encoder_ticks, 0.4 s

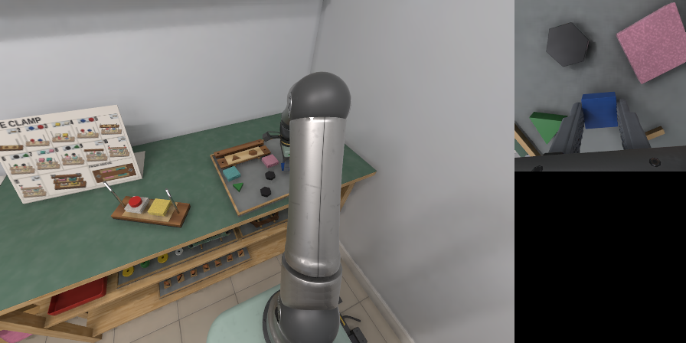R joints 24 32 -2 98 1 50 -97, 520 -232 807, 0 0 -100, 94 -34 0, 33. Torso joints 380. Base. Camera 7 118 1393, 64 -28 -72, -39 -92 0
2321,2412,2021,3162,2064,2620,947,33,380,0,0,2048

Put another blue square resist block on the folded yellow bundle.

2322,2380,2022,3140,2061,2675,950,24,380,0,0,2048
